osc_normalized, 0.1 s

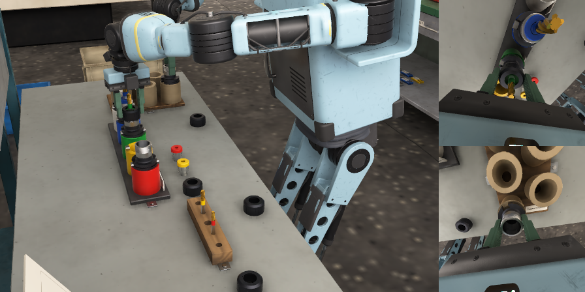R 303 -439 126, 1 0 -100, 6 -100 0, 40. L 491 -91 150, -1 0 -100, -99 -16 1, 49. Base. Camera 650 1184 727, -27 -84 -48, -95 31 0

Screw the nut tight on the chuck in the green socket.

[0.000, 0.000, 0.000, 0.000, 0.000, 0.000, 0.44, 0.000, 0.000, 0.000, 0.000, 0.000, 0.000, 0.30, 0.000, 0.000, 0.000]
